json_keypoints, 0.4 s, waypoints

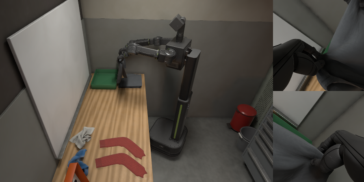R 739 -60 302, 18 10 -98, 90 39 21, 4, tips 13 27 104, 19 43 106, 3 43 107, -11 37 102, -23 40 92. L 654 95 301, 18 10 -98, -98 -5 -19, 0, tips 19 -44 100, 20 -54 107, 5 -41 103, -11 -40 103, -23 -43 92. Base. Camera -371 1618 1254, 38 -71 -59, -88 -48 2
{"right": {"points": [716.6, -72.2, 419.0, 727.8, -65.1, 299.2, 749.4, -55.7, 304.1], "thumb": [12.7, 26.5, 104.3], "index": [18.7, 42.9, 105.8], "middle": [2.8, 43.4, 107.1], "ring": [-11.0, 37.4, 101.8], "little": [-22.8, 39.9, 91.7]}, "left": {"points": [632.1, 83.2, 418.6, 644.2, 94.2, 299.3, 663.8, 95.3, 303.0], "thumb": [19.1, -43.6, 99.9], "index": [20.2, -54.0, 106.8], "middle": [4.6, -41.2, 103.3], "ring": [-10.7, -40.4, 102.5], "little": [-22.7, -42.9, 92.1]}, "base": [0.0, 0.0, 0.000]}

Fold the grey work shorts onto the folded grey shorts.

{"right": {"points": [716.5, -72.3, 419.5, 729.4, -64.4, 300.1, 747.7, -56.5, 304.3], "thumb": [18.7, 66.8, 81.5], "index": [13.9, 17.7, 91.6], "middle": [4.3, 28.3, 97.7], "ring": [-9.7, 33.8, 99.7], "little": [-22.7, 40.2, 91.7]}, "left": {"points": [631.9, 83.2, 419.1, 644.0, 94.1, 299.8, 663.6, 95.2, 303.5], "thumb": [18.0, -67.1, 83.6], "index": [15.6, -26.1, 93.7], "middle": [4.5, -35.8, 99.9], "ring": [-10.7, -40.8, 102.5], "little": [-23.1, -43.3, 92.1]}}
